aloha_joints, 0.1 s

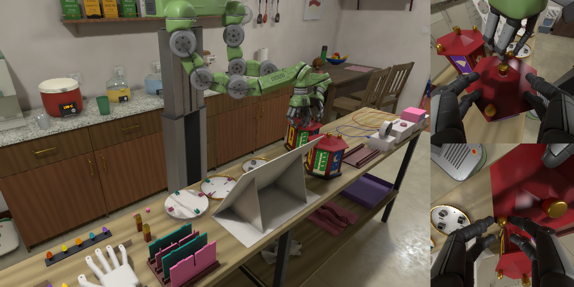R joints -42 26 36 46 41 -136 41, 518 133 172, 13 -11 -99, 66 76 0, 26, tips 19 -21 146, 18 21 146, -18 20 146, -18 -21 146. L joints 31 8 65 14 107 -143 37, 521 251 180, 5 -82 -57, -100 -7 0, 80, tips 19 48 147, 18 -48 146, -18 -48 147, -18 48 147. Torso joints 820. Base. Camera 929 -1106 709, -53 71 -46, 80 60 0
[0.544, 0.140, 1.140, 0.242, 1.874, -2.497, 0.651, 0.63, 0.019, 0.048, 0.147, 0.018, -0.048, 0.146, -0.018, -0.048, 0.147, -0.018, 0.048, 0.147, -0.725, 0.454, 0.632, 0.807, 0.715, -2.376, 0.708, 0.20, 0.019, -0.021, 0.146, 0.018, 0.021, 0.146, -0.018, 0.020, 0.146, -0.018, -0.021, 0.146, 0.820, 0.000, 0.000, 0.000]

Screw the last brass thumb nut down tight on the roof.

[0.544, 0.138, 1.132, 0.247, 1.867, -2.493, 0.643, 0.63, 0.019, 0.048, 0.147, 0.018, -0.048, 0.146, -0.018, -0.047, 0.147, -0.018, 0.047, 0.147, -0.717, 0.431, 0.584, 0.923, 0.711, -2.324, 0.193, 0.21, 0.019, -0.021, 0.146, 0.018, 0.021, 0.146, -0.018, 0.021, 0.146, -0.018, -0.021, 0.146, 0.820, 0.000, 0.000, 0.000]
